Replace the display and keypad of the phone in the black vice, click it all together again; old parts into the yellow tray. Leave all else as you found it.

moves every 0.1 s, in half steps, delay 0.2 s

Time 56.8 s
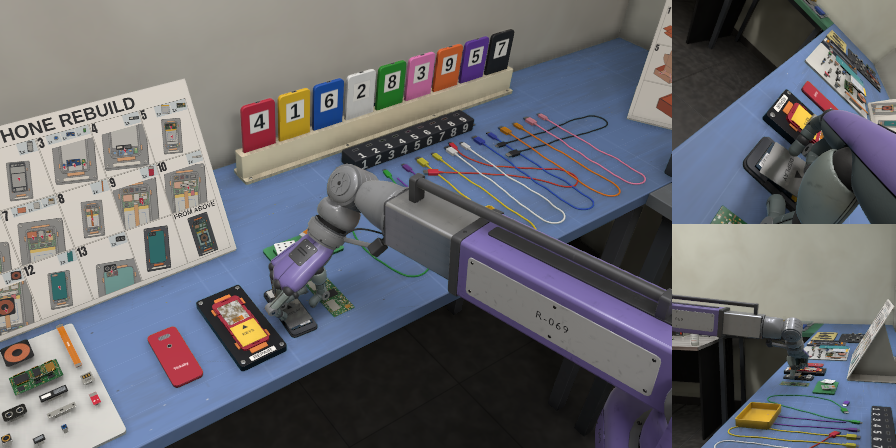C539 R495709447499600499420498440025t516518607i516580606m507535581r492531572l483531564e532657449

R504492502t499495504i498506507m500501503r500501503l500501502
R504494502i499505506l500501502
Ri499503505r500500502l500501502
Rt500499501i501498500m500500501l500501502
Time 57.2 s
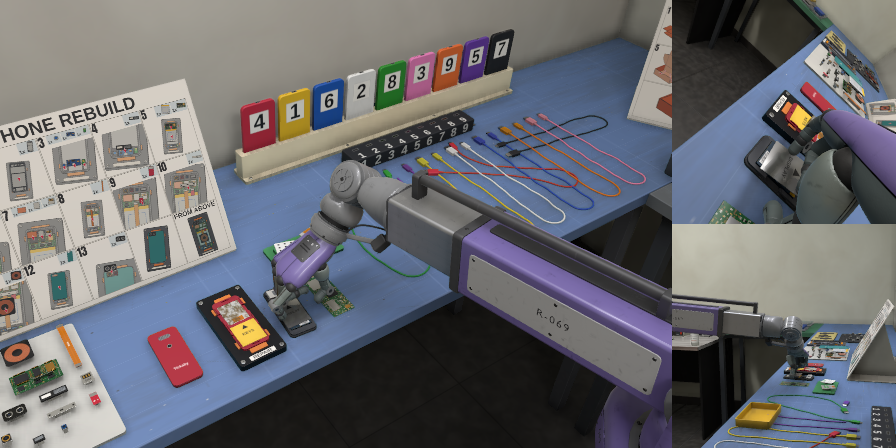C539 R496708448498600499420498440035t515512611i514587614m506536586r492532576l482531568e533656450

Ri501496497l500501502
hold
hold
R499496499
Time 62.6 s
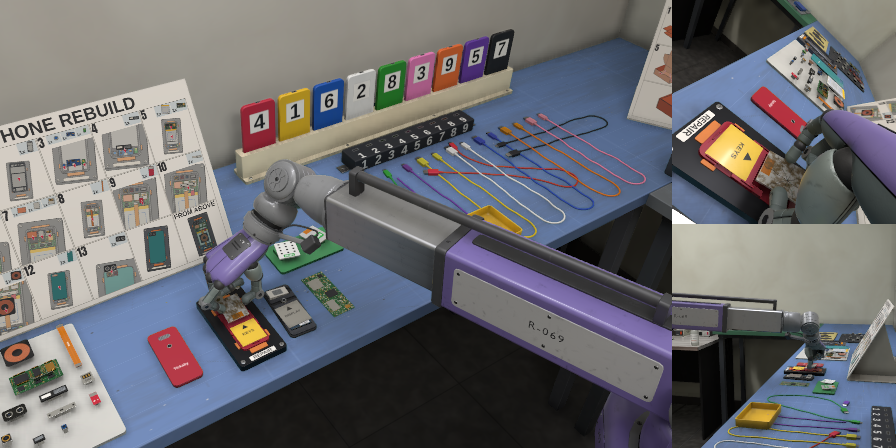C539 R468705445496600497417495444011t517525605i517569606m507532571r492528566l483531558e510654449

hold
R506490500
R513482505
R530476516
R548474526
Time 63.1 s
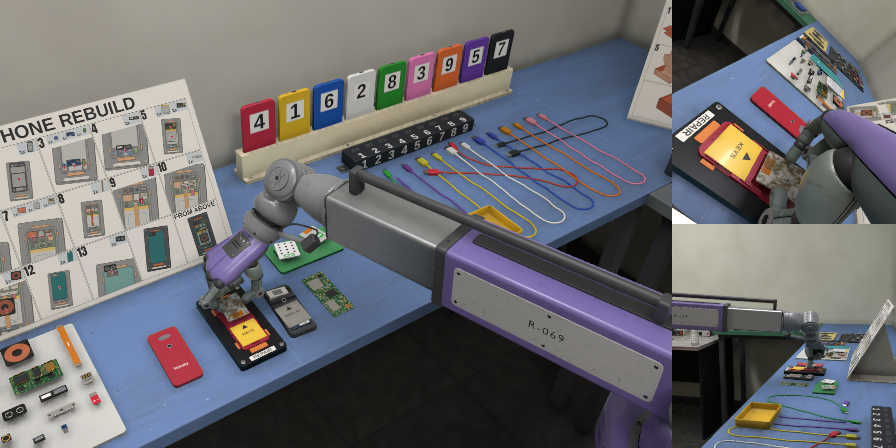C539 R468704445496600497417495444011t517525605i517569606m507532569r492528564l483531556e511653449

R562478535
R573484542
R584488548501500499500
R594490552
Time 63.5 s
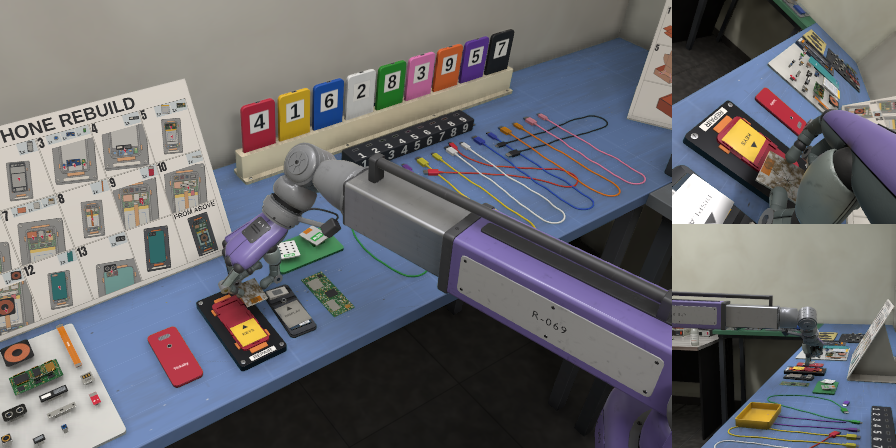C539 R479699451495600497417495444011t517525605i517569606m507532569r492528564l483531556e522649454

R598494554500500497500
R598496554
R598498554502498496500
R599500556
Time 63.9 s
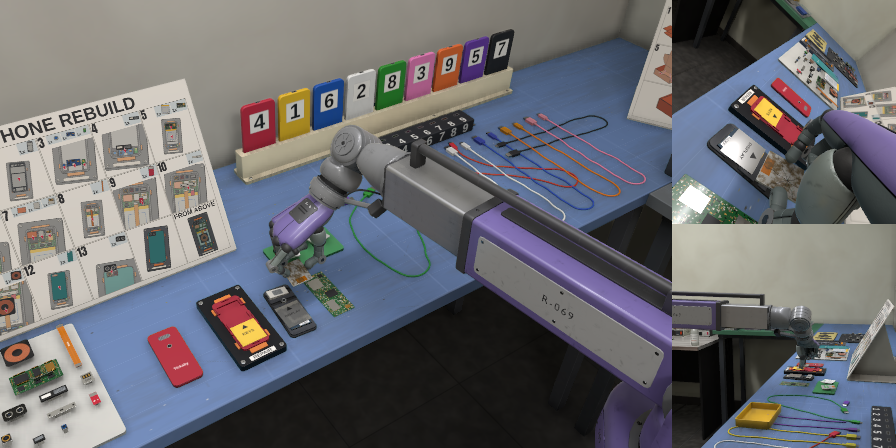C539 R498698462496600498417495445011t517525605i517569606m507532569r492528564l483531556e539648462

R598500557
R597500555
R598500554
R598500554502500496500
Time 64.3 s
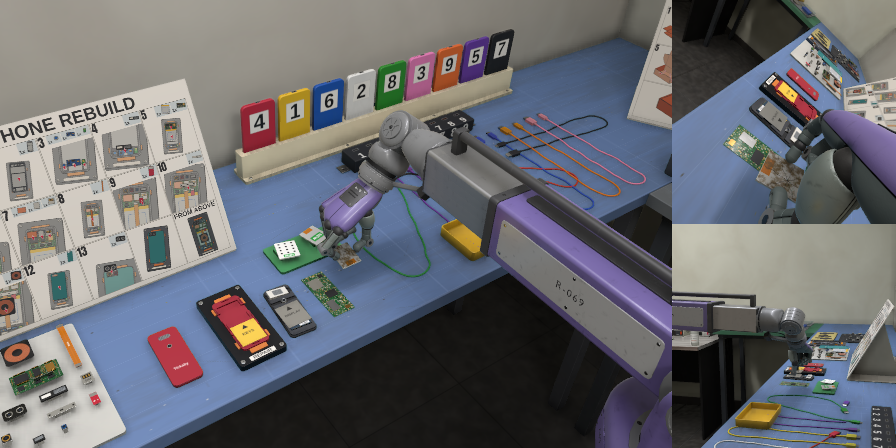C539 R518698473497600498417496444011t517525605i517569606m507532569r492528564l483531556e555648472

R598500554
R597500555
R597502555
R597502555503500497500
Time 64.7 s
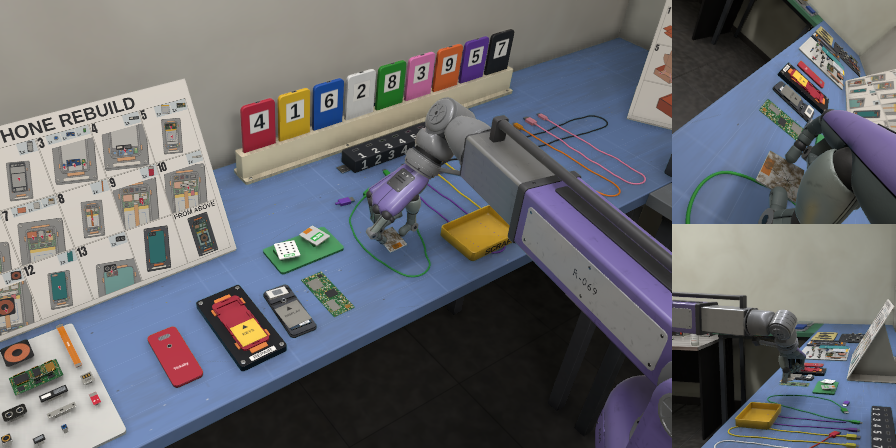C539 R539698484498600499417497444011t517525605i517569606m507532569r492528564l483531556e572648481

R594504552
R586504549
R572506540500500497500
R558506534
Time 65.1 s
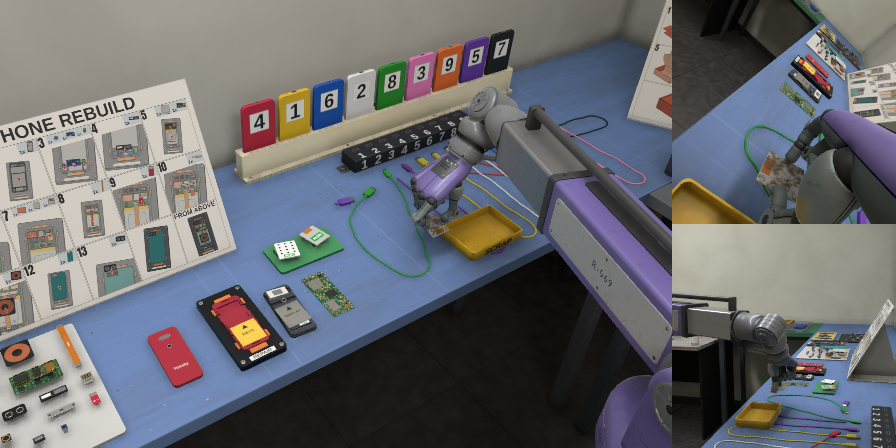C539 R559699495498600500417498444011t517525605i517569606m507532569r492528564l483531556e588648491

R550508528
R544510525
R532512517
R519512509
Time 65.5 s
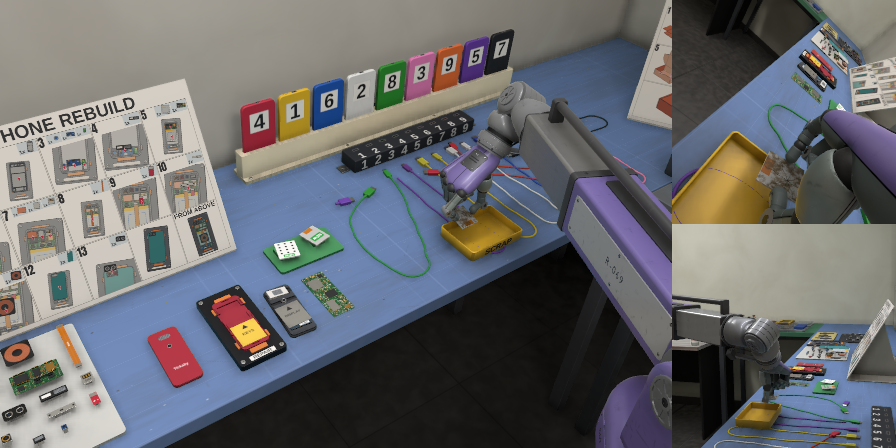C539 R571700502499600500417499444011t517525605i517569606m507532569r492528564l483531556e597650497

R508506503
hold
hold
hold
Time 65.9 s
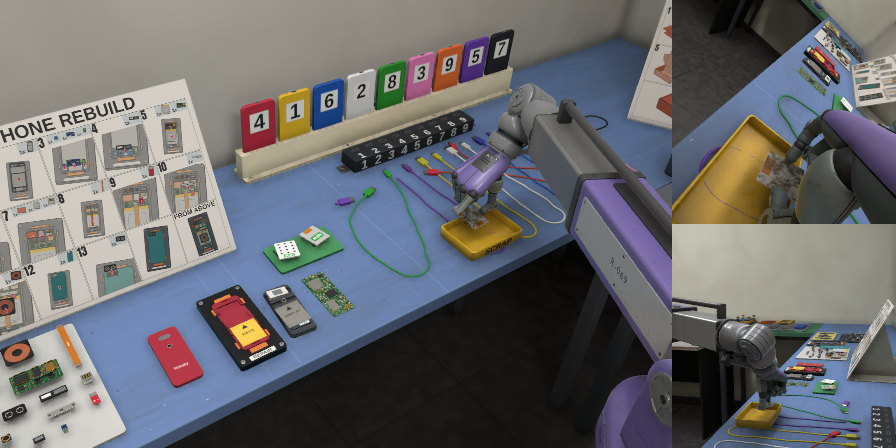C539 R575702504499600500417499444011t517525605i517569606m507532569r492528564l483531556e599651498

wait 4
R498508504
R497518508
R498530507501502499500
R499536501
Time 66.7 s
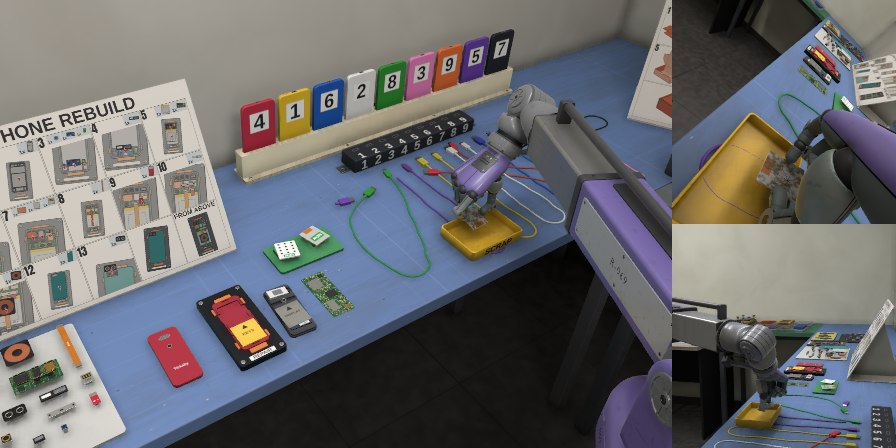C539 R575705505499600500417499444011t517525605i517569606m507532569r492528564l483531556e599653499

R499530499
R499520499t500505498i501495498r500501499
R500518500t500502499i500498500r500500499
Rt500500499i500501502r500499500
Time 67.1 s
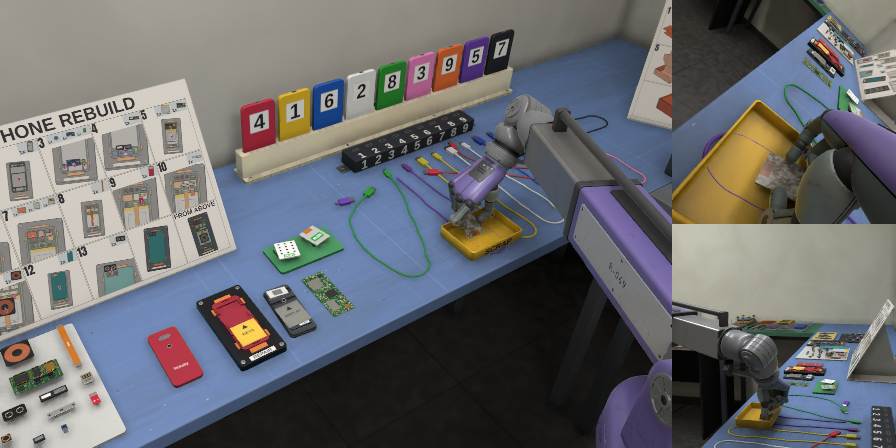C539 R574709505499600500417500445011t517524605i518569603m507532569r492528564l483531556e599657499

Rt500499500r500499500
Ri499502503
Rt499499500i499503503
Rt499497501i498506503
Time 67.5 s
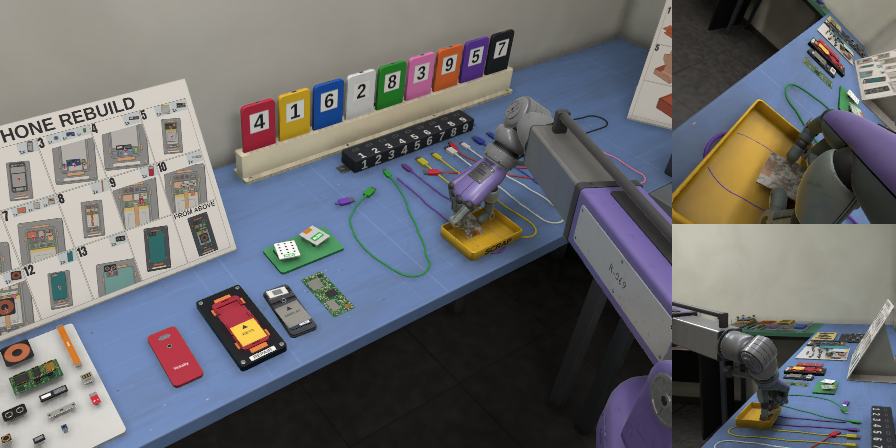C539 R574709505499600500417499445012t517523604i518569603m507532569r493528564l483531556e599657499

Rt499497501i498507504
hold
Rm500500502r500501501l500500502
Rt501501500i500501501m500500504r500501502
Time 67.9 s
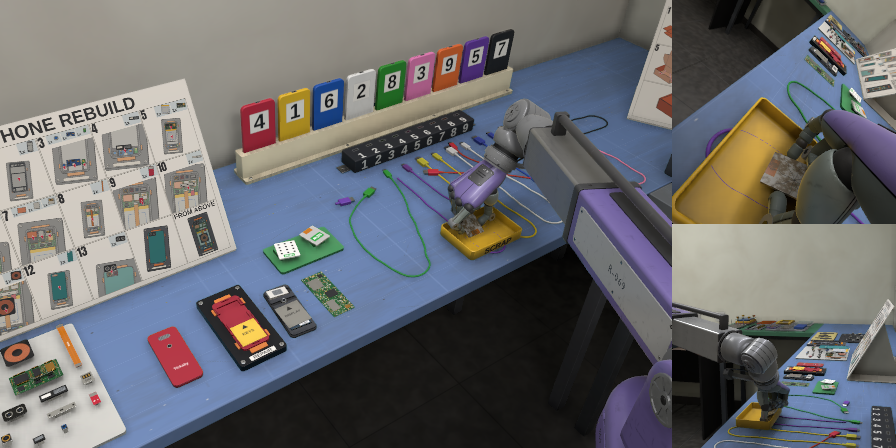C539 R574711506500600500417500445018t516520605i517574606m507532569r493528564l483531556e599658499

Ri500501500l500500502
Rr500500502l500500502
R500498500
R500488497
R500478497
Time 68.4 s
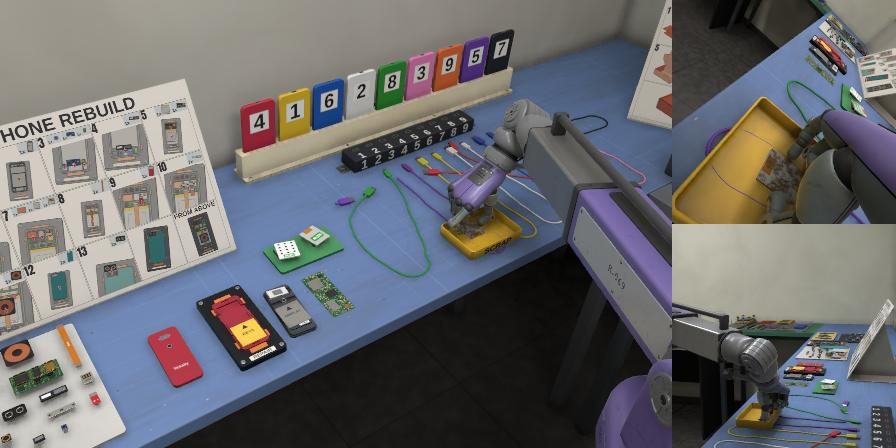C539 R574711506500600500417500445017t517521605i517574606m507532573r493528567l483531559e599658499

R499466499i500499500m500501506r499501504l500500502
R493458498i500500499m499502509r499501506l500499506
R473456495m499503509r499502508l499501507
R457462491500506500500m499503507r499502505
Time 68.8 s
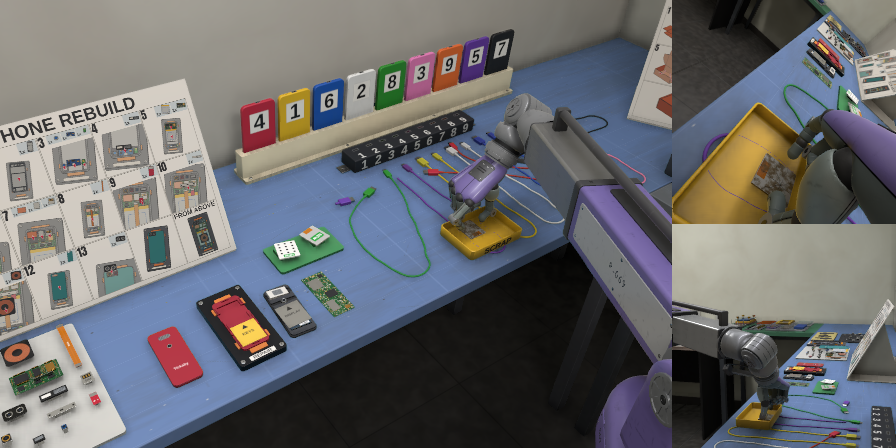C539 R574706506500600500417500445017t517521605i517575606m507533577r492529569l483531560e598653499

R454474491500528500500m500502505r500502504l500501506
R461484493499550501500m500501503
R464492493499562501500i500499500l500501502
R461494493501566501500r500500501l500501502
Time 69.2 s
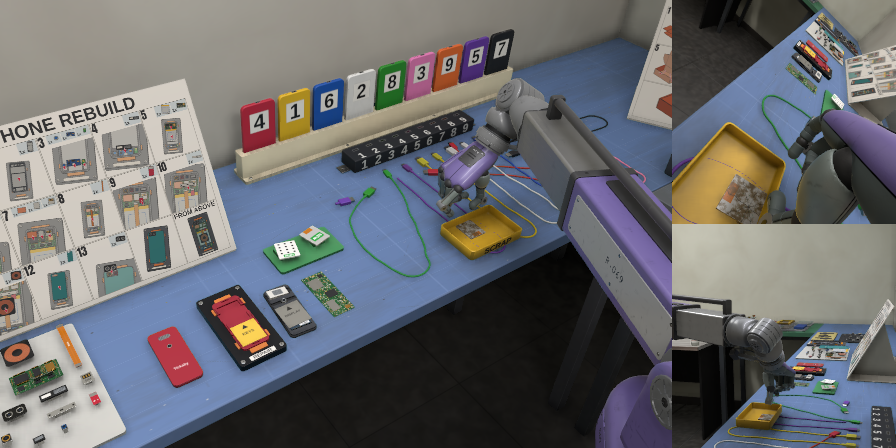C539 R566699504500600500410500456019t517521605i517575605m506536585r492531577l482532568e593648494

R457494491501570501500
R454496491501570501500
R448498491501568501500
R444498489501568501500
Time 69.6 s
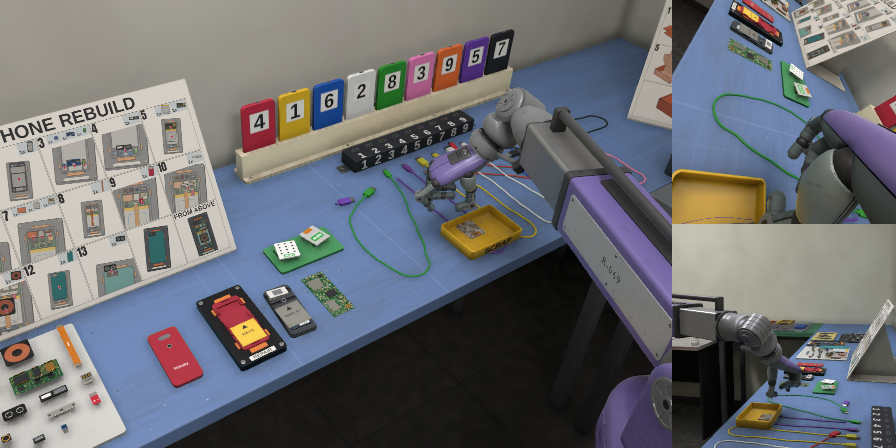C539 R558698503500600500400500502019t517521605i517575605m506536586r492531578l482533570e590647480

R441498489500568500500
R441498489500568500500
R441500489503568500500
R441500489503568500500
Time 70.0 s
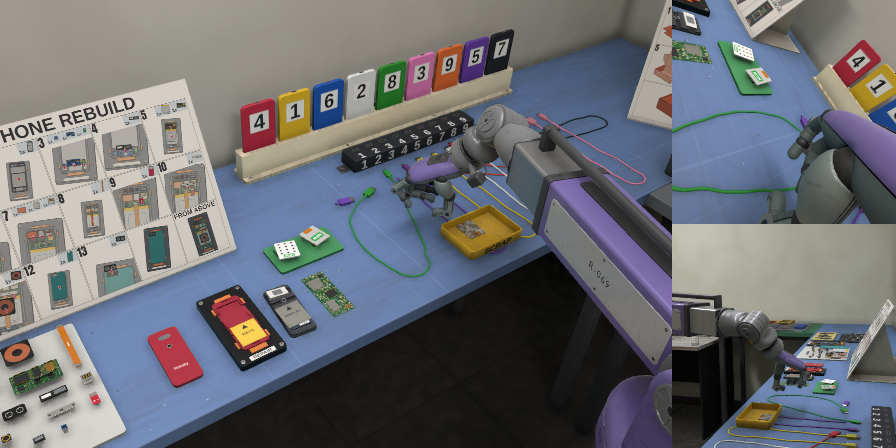C539 R545698501500600499416501554019t517521605i517575605m506536586r492531578l482533571e578647466

R440500490503568500500
R440498490503568500500
R438498489503566500500
R440500490501566501500
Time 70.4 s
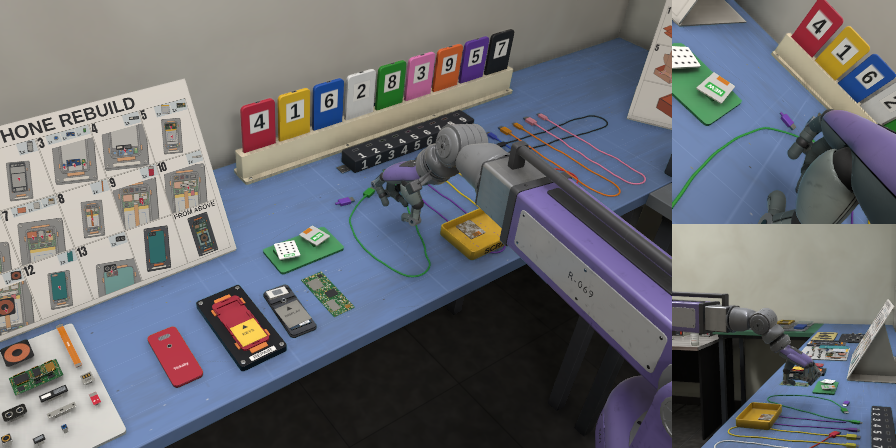C539 R534698499500600500446500584019t517521605i517575605m506536586r492531578l482533571e561647455

R442500490501568501500
R444500492500568500500
R448500491501568499500
R451502491501568499500
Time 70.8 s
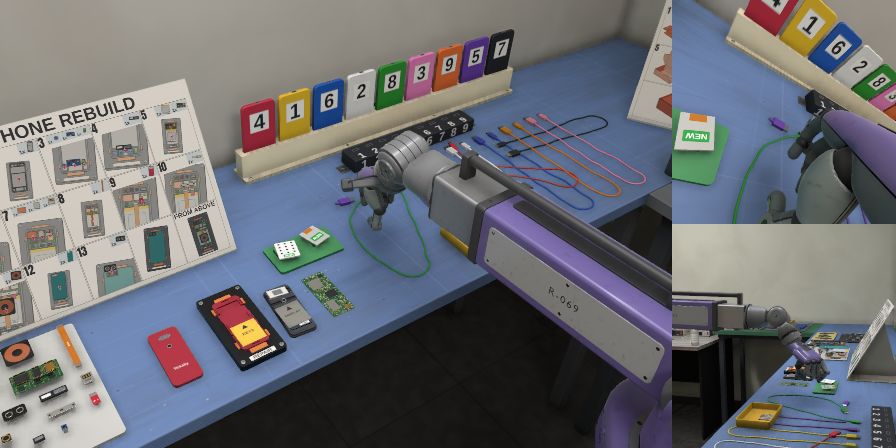C539 R522698497500600500491500600019t517521605i517575605m506536586r492531578l482533571e541647450

R455502492500568500500
R459502494500566500500
R466504496500560500500
R471506494500552500500
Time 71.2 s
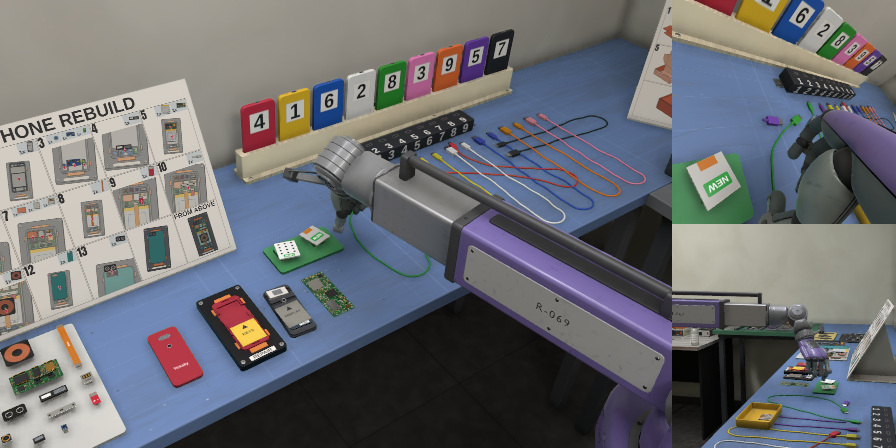C539 R512698496500600501539499592019t517521605i517575605m506536586r492531578l482533571e520648451

R468510494500534500500
R461514493
R468516494
R480516496499500501500
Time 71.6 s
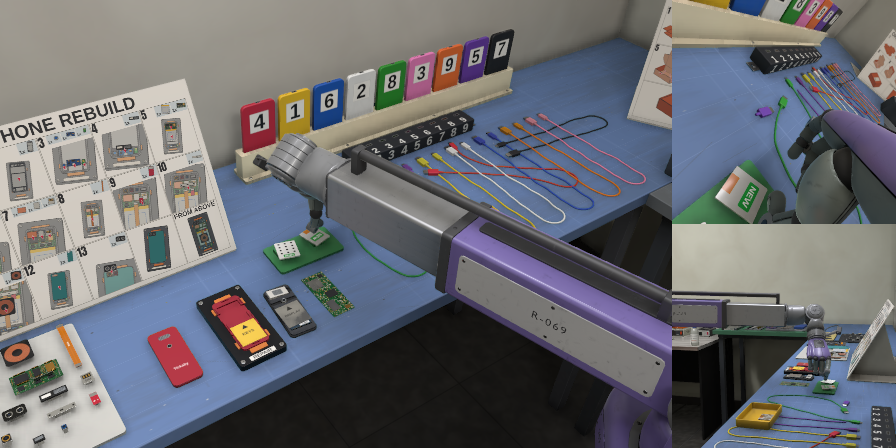C539 R504700495501600501565498576019t517521605i517575605m506536586r492531578l482533571e506650454

R493510498
R499504499
R501500499500500500500
hold
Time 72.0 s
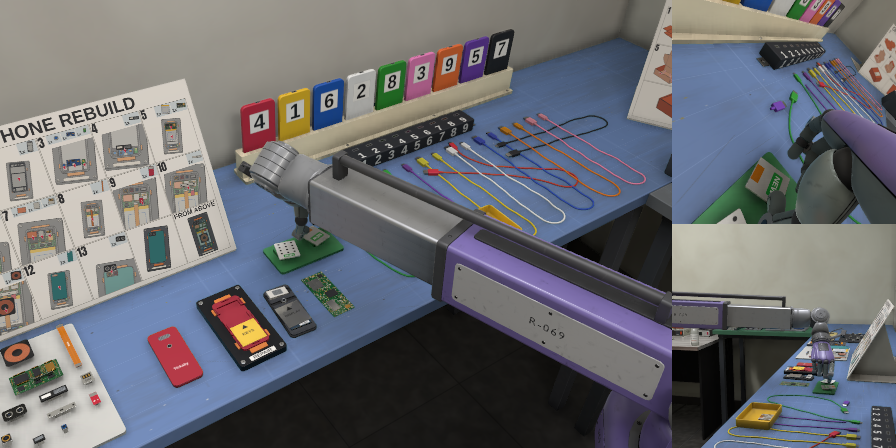C539 R500703494500600501566499575019t517521605i517575605m506536586r492531578l482533571e504652454

hold
hold
R503498500
hold
R503498500
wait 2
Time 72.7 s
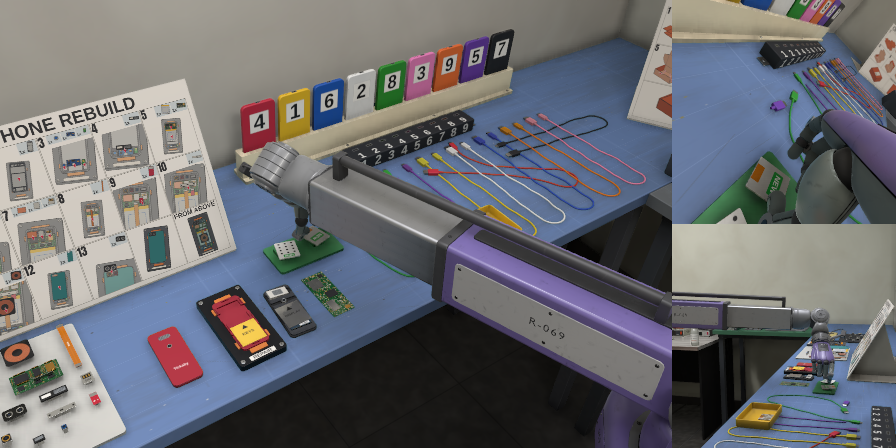C539 R501703494501600501566499575019t517521605i517575605m506536586r492531578l482533571e504652454

R500506500
R499514499
R499518499
R499518499
R500516500
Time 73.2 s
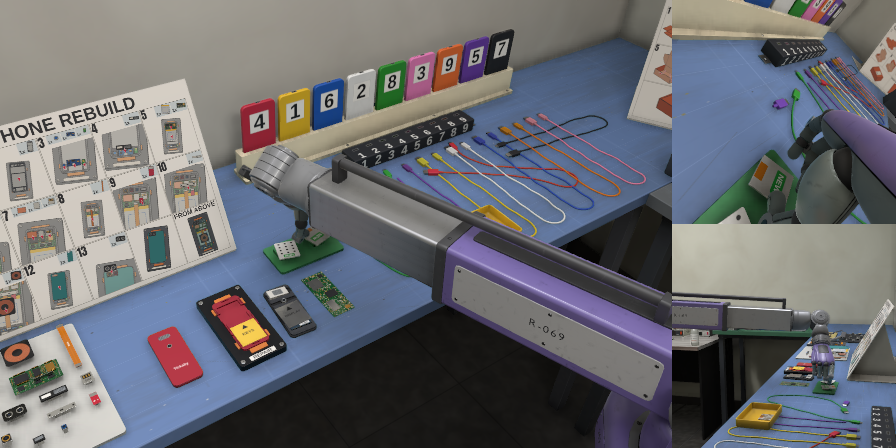C539 R500706494501600501566499575019t517521605i517575605m506536586r492531578l482533571e504654454

R500512500
R501506499
hold
Rt500501499i500499500
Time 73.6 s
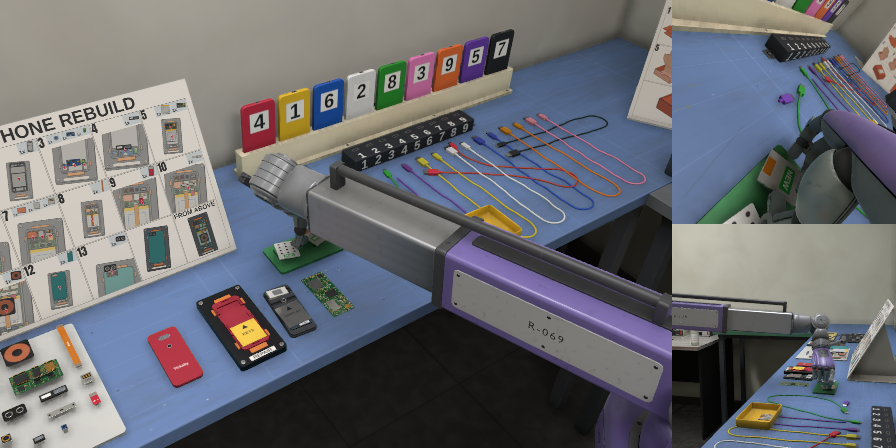C539 R500709494501600501566499575019t517521605i517575605m506536586r492531578l482533571e504656454

Rt500504498i500495500
Rt500504499
Rt500504499i500495500
Rt500501500i500499500r500500499
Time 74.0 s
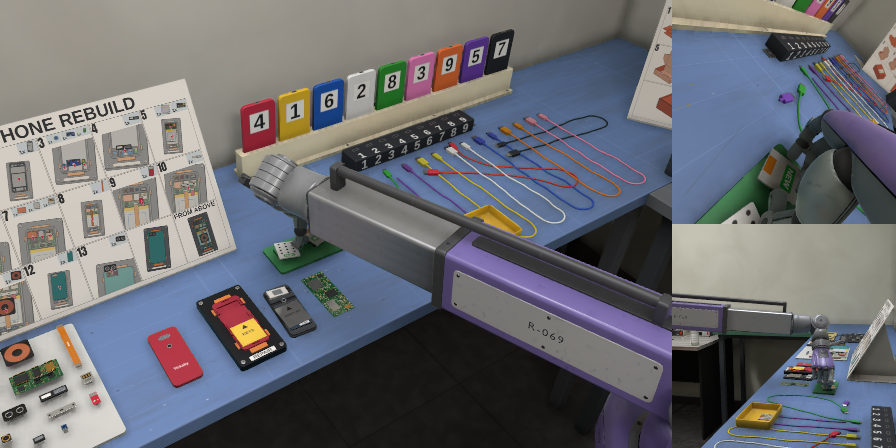C539 R500709494501600501566499575014t517524604i517571605m506536586r492531578l482533571e504657454

Rt500503499i500497499m500499498r500499497l501499498
Rm500498496r500499496l501499496
Rt501504499i501496499m500498496r500499496l502499496
Rm500498496r500499496l502499496
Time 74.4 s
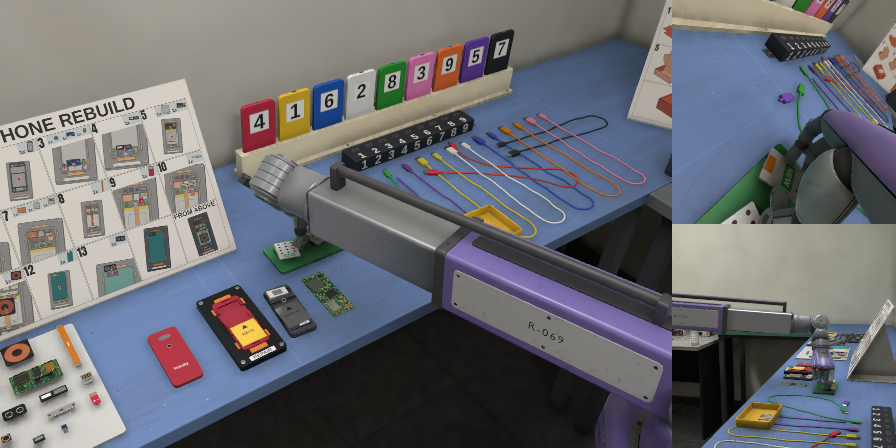C539 R500709494501600501566499575012t517525604i517570605m506535583r492530576l482532568e504656454

Ri501495499m500499496r500499496l501499496
Rm501499496r500499496l501499496
R500498500m501499496r500499496l501500497
R500492500m500499496r500499496l501500497
